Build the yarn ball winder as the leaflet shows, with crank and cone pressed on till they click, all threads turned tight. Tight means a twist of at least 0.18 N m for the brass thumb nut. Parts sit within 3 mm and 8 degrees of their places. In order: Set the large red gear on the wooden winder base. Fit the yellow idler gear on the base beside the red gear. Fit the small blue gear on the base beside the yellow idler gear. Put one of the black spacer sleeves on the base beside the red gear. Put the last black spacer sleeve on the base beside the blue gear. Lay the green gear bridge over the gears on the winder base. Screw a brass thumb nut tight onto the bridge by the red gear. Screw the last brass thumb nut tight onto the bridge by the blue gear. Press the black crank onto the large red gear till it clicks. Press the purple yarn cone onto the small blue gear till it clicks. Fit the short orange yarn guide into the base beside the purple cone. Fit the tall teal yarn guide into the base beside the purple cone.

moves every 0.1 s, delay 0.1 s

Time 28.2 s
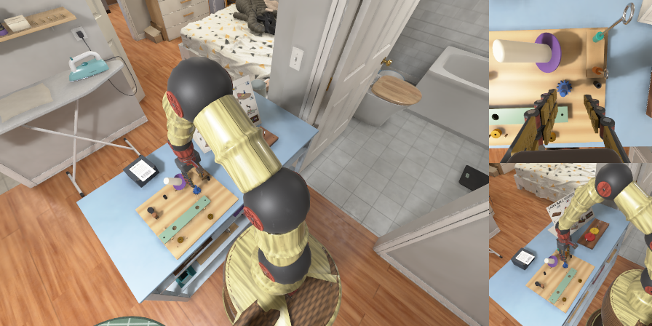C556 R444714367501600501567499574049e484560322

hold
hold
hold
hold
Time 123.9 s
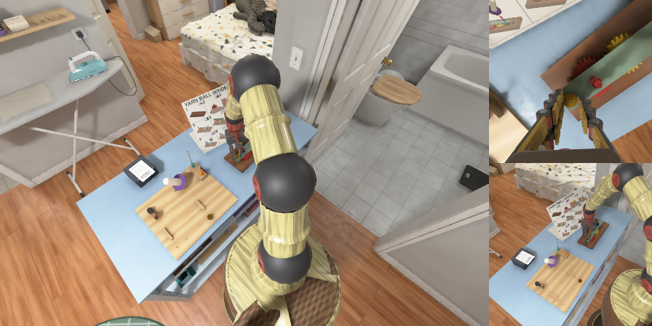C556 R492722410500600500599500512025e509571346

R500497498500527500500
R500497498500520500500
R500497498500519500500
R500497499500519500500
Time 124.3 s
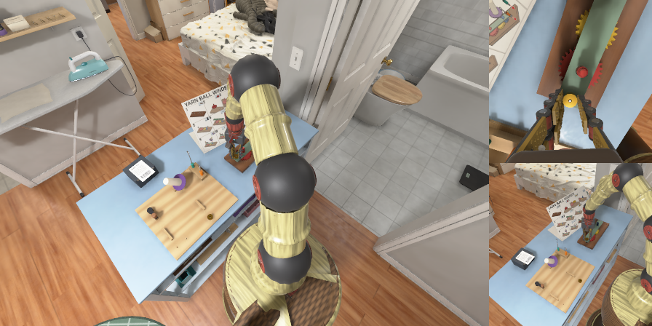C556 R493722410500600500592500462025e509571345

R500497499500521500500
R500497499500534500500
R500497499500548500500
R500497499500555500500
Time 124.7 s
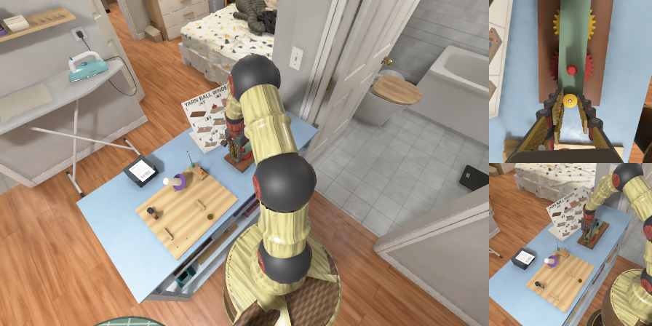C556 R493722410500600500575500434025e509571346

R500498499500500500500
hold
hold
hold
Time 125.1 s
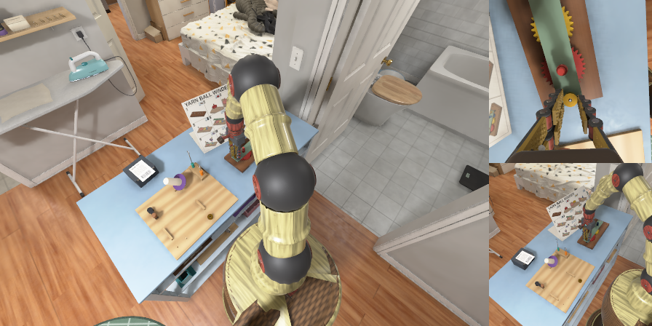C556 R492722410499600499561500420025e509571346

hold
R501499499501500500490
hold
hold
hold
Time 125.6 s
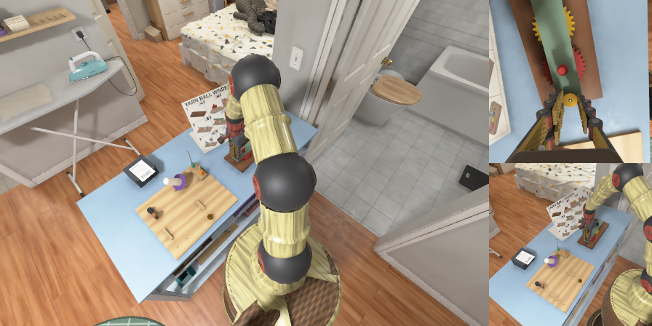C556 R492722410499600500561500421025e509571346

hold
hold
hold
R501499499500504500500
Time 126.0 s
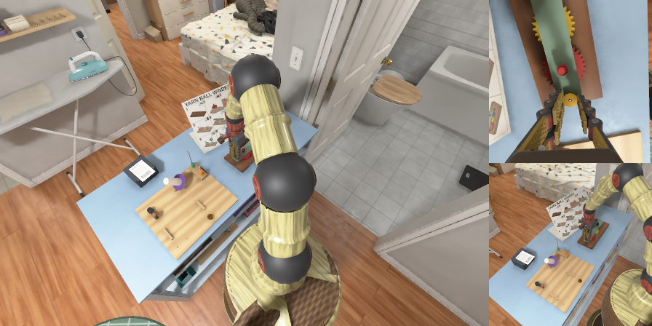C556 R492722410499600500561500421024e509571346

R501499499500510500500
R501499499500514499500
R501499499500515499500
R501499499500516500500
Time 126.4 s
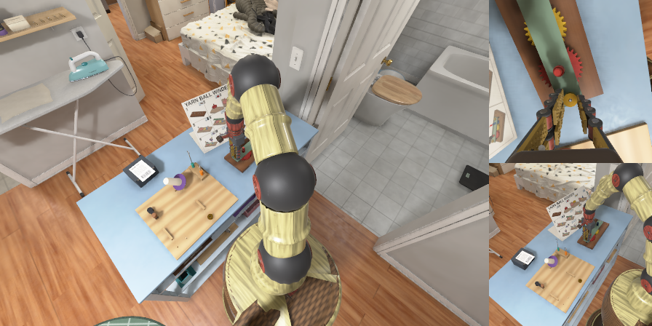C556 R492722410499600500548500413024e509571346

R501499499500516500500
R501499499500516499500
R501499499500516499500
R501499498500512500500
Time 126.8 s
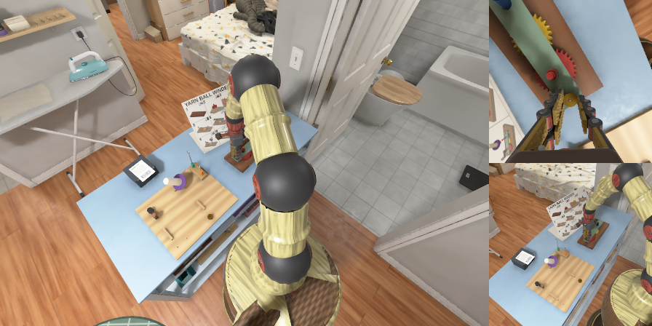C556 R492722410499600500528500404024e509571346

R501499498500506500500
hold
hold
R501499498500506499500
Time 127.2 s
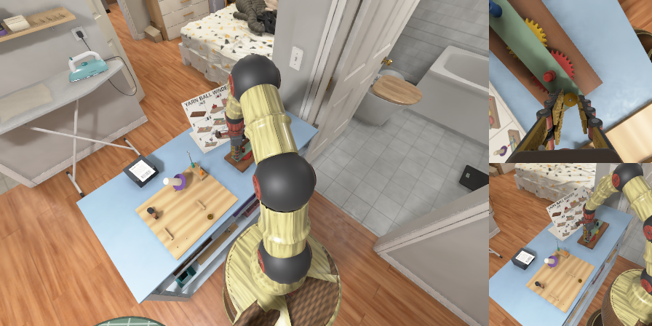C556 R492722410499600500520500402024e509571346

R501499498500511499500
R502499498500513500500
R502498498500513500500
R502499498500509500500
